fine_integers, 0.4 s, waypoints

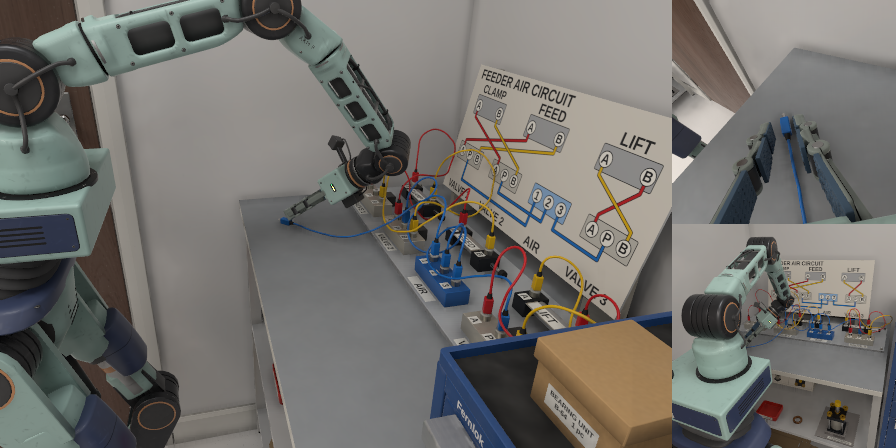R 456 240 46, -56 56 -61, 71 70 0, 26. Base. Camera 272 -794 504, 23 87 -43, 97 -25 2
45625,23998,4561,-8753,-20856,-4288,2591,0,0,0

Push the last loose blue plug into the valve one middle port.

43834,25727,2350,-8923,-20807,-4355,2091,-4,-24,0
